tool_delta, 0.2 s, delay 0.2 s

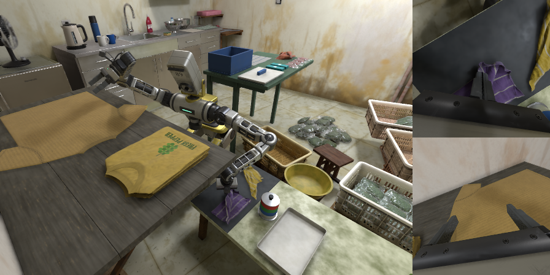R -544 362 978, -75 46 -48, -54 -1 84, 110. L 97 946 835, 3 96 28, 100 -4 2, 2. Base. Camera 1003, -1 56 83, 100 2 0

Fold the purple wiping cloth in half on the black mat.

R500500500 L502531482483502529498 B500500500
